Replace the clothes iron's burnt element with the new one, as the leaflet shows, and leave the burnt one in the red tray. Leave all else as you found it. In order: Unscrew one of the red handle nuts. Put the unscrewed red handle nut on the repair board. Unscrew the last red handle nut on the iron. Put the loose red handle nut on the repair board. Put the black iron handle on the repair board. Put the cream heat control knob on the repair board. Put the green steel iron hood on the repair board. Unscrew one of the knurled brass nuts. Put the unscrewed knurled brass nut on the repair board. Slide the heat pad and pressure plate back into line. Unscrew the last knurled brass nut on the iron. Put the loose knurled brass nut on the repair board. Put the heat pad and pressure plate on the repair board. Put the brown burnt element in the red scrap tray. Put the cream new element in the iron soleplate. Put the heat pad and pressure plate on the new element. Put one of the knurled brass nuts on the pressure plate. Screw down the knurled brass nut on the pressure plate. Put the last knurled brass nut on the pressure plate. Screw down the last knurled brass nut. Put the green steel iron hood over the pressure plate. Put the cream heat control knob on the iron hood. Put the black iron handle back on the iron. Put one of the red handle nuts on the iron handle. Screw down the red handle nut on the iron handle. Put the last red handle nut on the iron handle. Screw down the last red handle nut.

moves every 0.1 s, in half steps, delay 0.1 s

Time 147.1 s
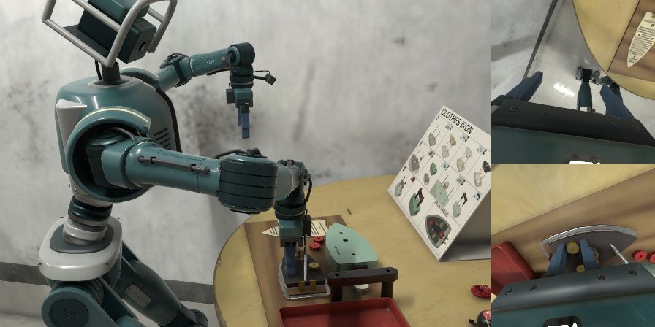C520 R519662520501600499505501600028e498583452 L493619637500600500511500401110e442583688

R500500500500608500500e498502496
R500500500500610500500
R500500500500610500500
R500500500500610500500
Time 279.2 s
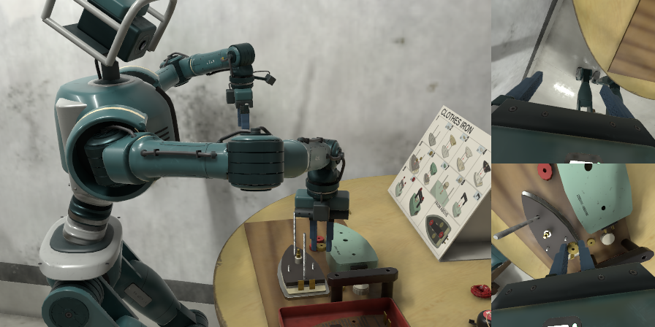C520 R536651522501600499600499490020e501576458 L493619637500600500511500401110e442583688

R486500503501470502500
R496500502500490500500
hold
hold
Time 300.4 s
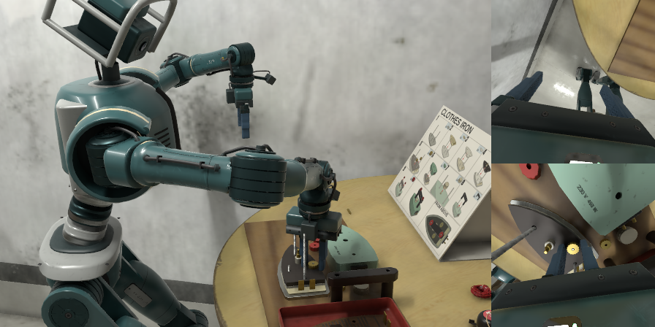C520 R533663522501600500596499472028e502583458 L493619637500600500511500401110e442583688

R500500500500398500472
R500500500500436500500e500496500
hold
R500500500500496500500
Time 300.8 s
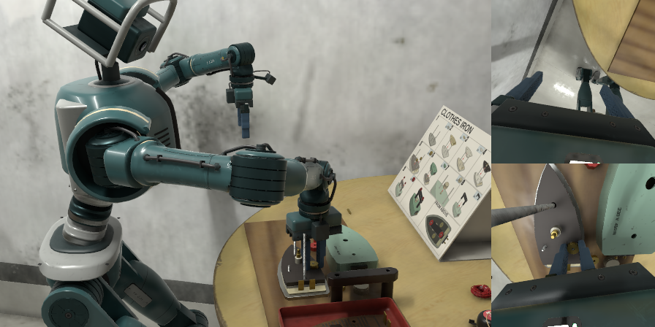C520 R532663522500600500595500531021e502583458 L493619637500600500511500401110e442583688

R500500500500508500500
R500500500500546500500
R500500500500588500500
R500500500500606500500e499500498
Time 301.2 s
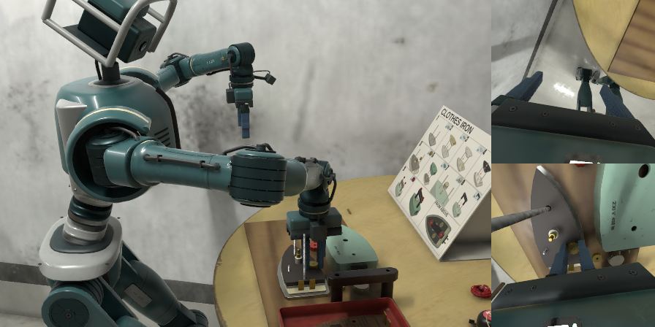C520 R532663522500600500600500508020e502583458 L493619637500600500511500401110e442583688

R500500500500610500500
R500500500500610500500e500498500
R500500500500610500500
R500500500498612501500
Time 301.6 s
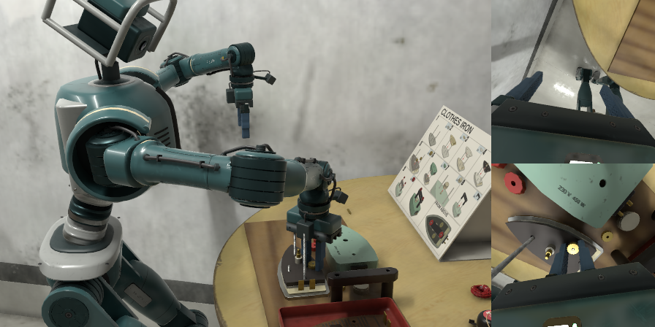C520 R532663522501600500573499432020e502583458 L493619637500600500511500401110e442583688

R500500500498604501500e501498502
R500500500500564500500
R500500500500522500500
hold
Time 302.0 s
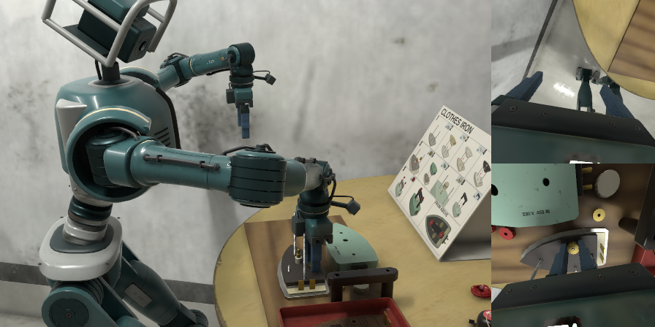C520 R532663522501600500521500402020e502583458 L493619637500600500511500401110e442583688

hold
R500500500500500500510
R500500500500500500508
hold
hold
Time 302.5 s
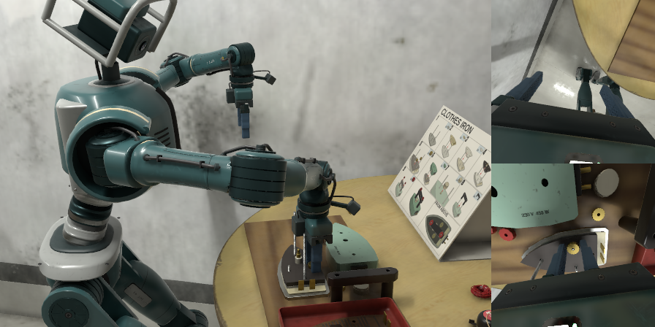C520 R532663522501600500521500402030e502583458 L493619637500600500511500401110e442583688

R500500500500474500500
R500500500500430500500
R500500500500400500500e500498500
R500500500500392500500
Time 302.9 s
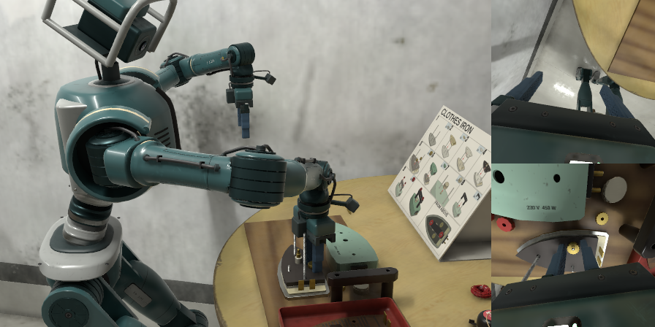C520 R532663522501600500544499410028e502583458 L493619637500600500511500401110e442583688

R501500502500390500500e501496502
R500500500500390500500
R500500500500390500500
R500500500502390499500e499496498
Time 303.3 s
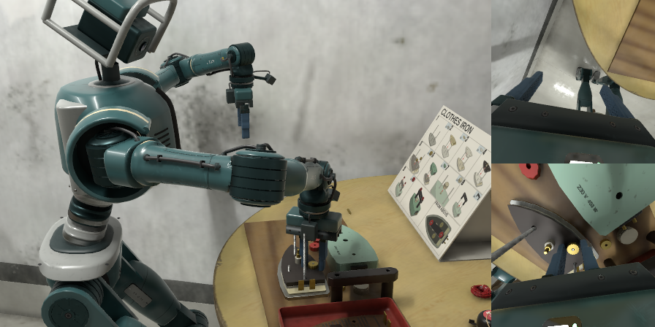C520 R533663522501600500596499472028e502583458 L493619637500600500511500401110e442583688

R500500500502414499472
R500500500500458500500
hold
hold
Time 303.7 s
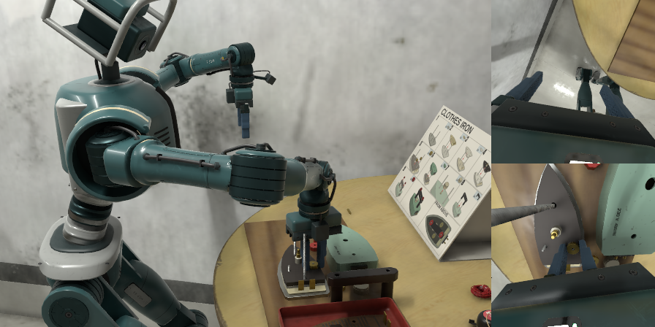C520 R532663522501600500595499531022e502583458 L493619637500600500511500401110e442583688

hold
hold
R500500500500526500500
R500500500500570500500
R500500500500598500500e499500498
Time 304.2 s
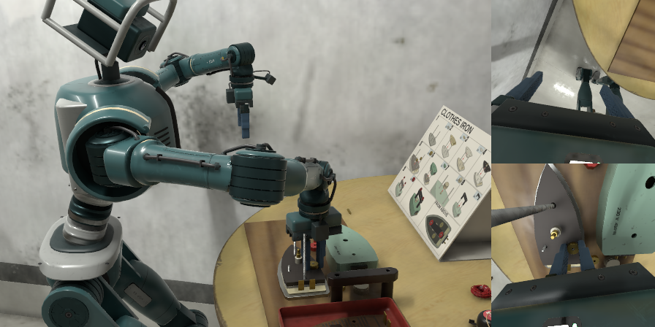C520 R532663522501600500597499524020e502583458 L493619637500600500511500401110e442583688

R500500500500608500500
R500500500498610501500e500498500
R500500500498610501500
R500500500500610500500e500498500
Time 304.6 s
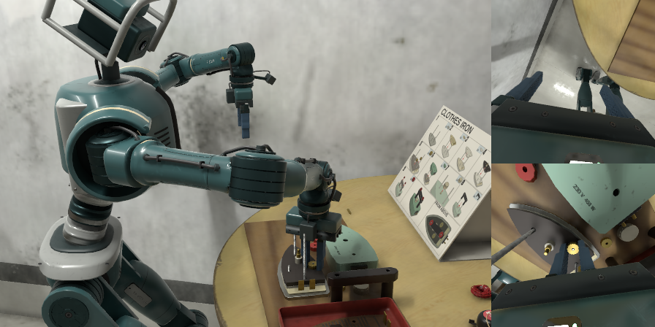C520 R532663522501600500585499448020e502583458 L493619637500600500511500401110e442583688

R500500500500612500500
R500500500500586500510
R500500500500542500508
hold
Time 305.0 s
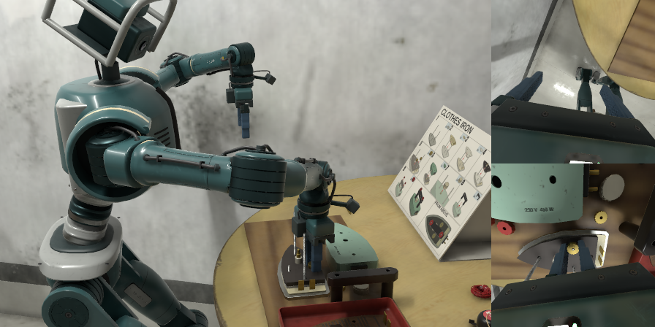C520 R533663522501600500526500403023e502583458 L493619637500600500511500401110e442583688

hold
R500500500500474500500
R500500500500430500500e500496500
R500500500500400500500
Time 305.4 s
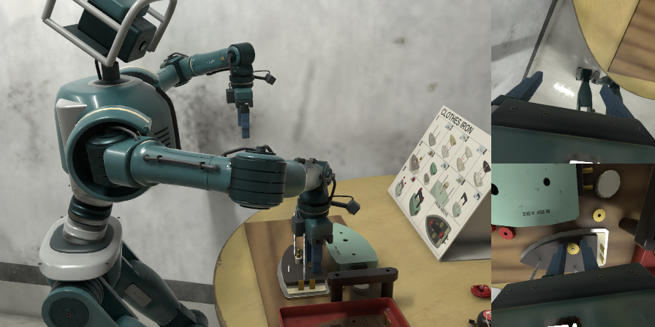C520 R532663522501600500528499404028e502584458 L493619637500600500511500401110e442583688

R500500500500390500500e500498500
R500500500500390500500
R500500500500390500500e500498500
R500500500500390500500
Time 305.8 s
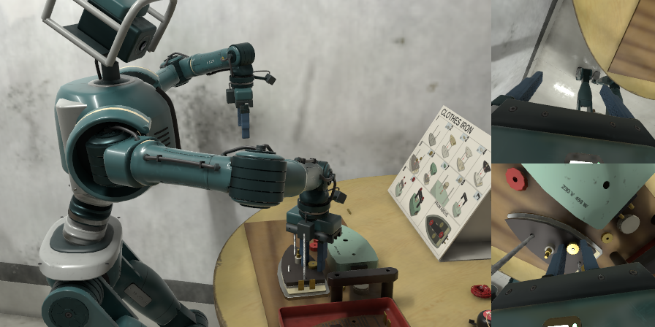C520 R532663522501600500588499452028e502583458 L493619637500600500511500401110e442583688

R500500500500390500500e500498500
R500500500500414500472
R501500502500458500500
hold
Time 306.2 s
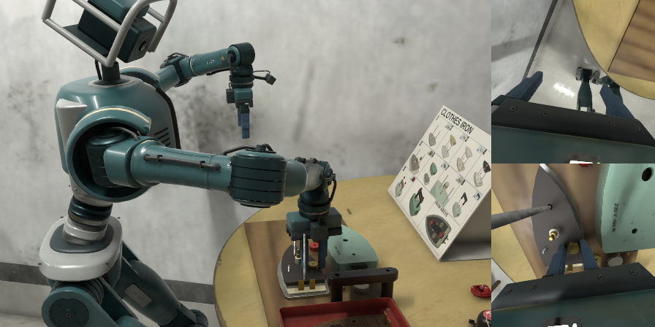C520 R532663522501600500596500527023e502583458 L493619637500600500511500401110e442583688

R500500500
R500500500500526500500
R500500500500570500500e499498498
R500500500500600500500
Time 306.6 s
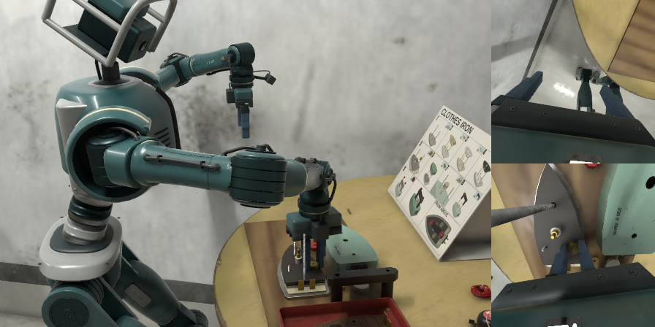C520 R532663522500600500597500524020e502583458 L493619637500600500511500401110e442583688

R500500500500608500500e500498500
R500500500500610500500
R500500500500612500500e500500500
R500500500500610500500
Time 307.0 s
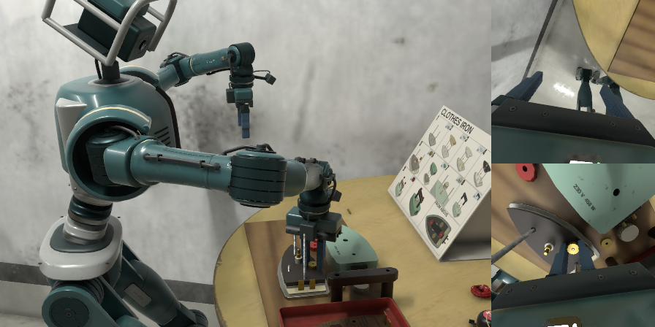C520 R532663522501600500585499448020e502583458 L493619637500600500511500401110e442583688

R500500500498610501500e500500500
R500500500498586501510
R500500500500542500508
hold
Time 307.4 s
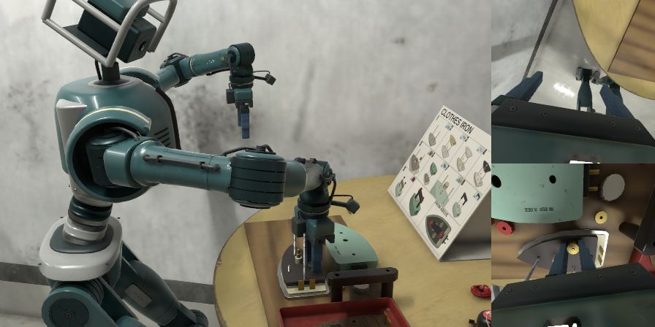C520 R532663522501600500526499403026e502583458 L493619637500600500511500401110e442583688

hold
R500500500500474500500
R500500500500430500500e501496502
R500500500500400500500
